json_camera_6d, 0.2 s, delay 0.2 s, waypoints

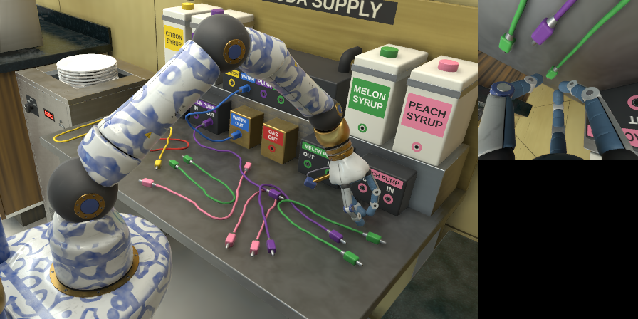R 292 122 1003, 41 88 22, 53 -43 73, 21, tips 0 -36 147, 8 5 147, -8 5 147. Base. Camera 648, 4 -87 -49
{"arm": {"position": [0.292, 0.122, 1.003], "rotation": [-0.741, 0.186, 0.645, 0.530, -0.428, 0.732], "gripper": 0.021, "thumb": [0.000, -0.036, 0.147], "index": [0.008, 0.005, 0.147], "middle": [-0.008, 0.005, 0.147]}, "base": [0.000, 0.000, 0.000]}

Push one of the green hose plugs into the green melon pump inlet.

{"arm": {"position": [0.307, 0.121, 1.005], "rotation": [-0.744, 0.191, 0.640, 0.521, -0.434, 0.735], "gripper": 0.022, "thumb": [0.000, -0.037, 0.147], "index": [0.008, 0.005, 0.147], "middle": [-0.008, 0.005, 0.147]}, "base": [0.000, 0.000, 0.000]}
